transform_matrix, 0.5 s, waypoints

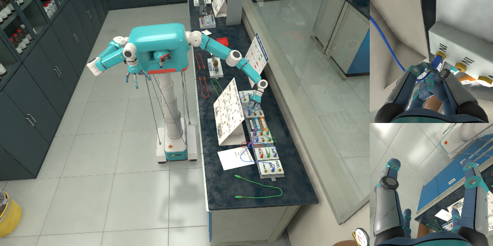R 399 -122 1290, 0 0 -100, 0 100 0, 126, tips 0 -73 123, 72 0 123, 0 72 123, -72 0 123. L 409 642 923, 62 -47 -63, -53 35 -77, 0, tips 0 -17 96, 7 0 124, 0 17 68, -8 0 124. Base. Camera 1650 225 2226, -67 -4 -74, 3 100 -8
right matrix: -1.000 0.000 0.000 0.399 0.000 1.000 0.002 -0.122 0.000 0.002 -1.000 1.290; gripper: 0.126; thumb: 0.000 -0.073 0.123; index: 0.072 0.000 0.123; middle: 0.000 0.072 0.123; ring: -0.072 0.000 0.123
left matrix: -0.583 -0.527 0.618 0.409 -0.812 0.353 -0.465 0.642 0.027 -0.773 -0.633 0.923; gripper: 0.000; thumb: 0.000 -0.017 0.096; index: 0.007 0.000 0.124; middle: 0.000 0.017 0.068; ring: -0.008 0.000 0.124
base: 0.000 0.000 0.000

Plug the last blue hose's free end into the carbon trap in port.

right matrix: -1.000 0.000 -0.002 0.401 0.000 1.000 0.000 -0.120 0.002 0.000 -1.000 1.290
left matrix: -0.585 -0.542 0.603 0.406 -0.810 0.357 -0.466 0.641 0.037 -0.761 -0.648 0.909; thumb: 0.000 -0.023 0.085; index: -0.002 0.000 0.117; middle: 0.000 0.018 0.079; ring: 0.004 0.000 0.116
